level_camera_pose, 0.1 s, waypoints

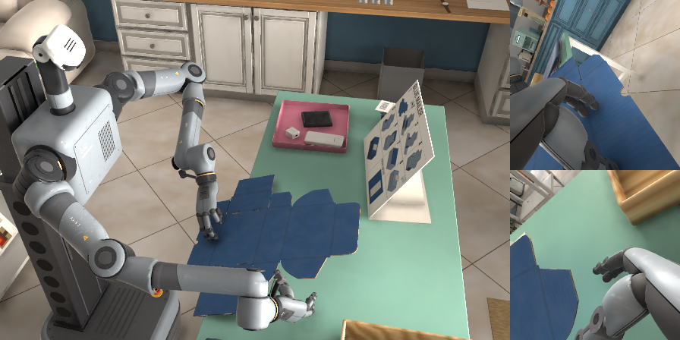R 84 1134 888, 8 33 94, 77 58 -27, 96, tips 17 -11 122, 29 104 124, 6 104 125, -13 40 67. L -145 1204 1182, 36 92 -12, 17 6 98, 77, tips 16 0 123, 28 -93 125, 6 -93 125, -13 -41 67. Base. Camera 1985, -1 64 77, 100 2 0
R521783472508533594577558473096t500500500i500500500m500500500r500500500 L464801546536592488517506598077t500500500i500500500m500500500r500500500 B500500500

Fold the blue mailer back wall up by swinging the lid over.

R523783484508534594577558473096 L464801546536592488517507598078t501500501m500499500r500501500 B499500500
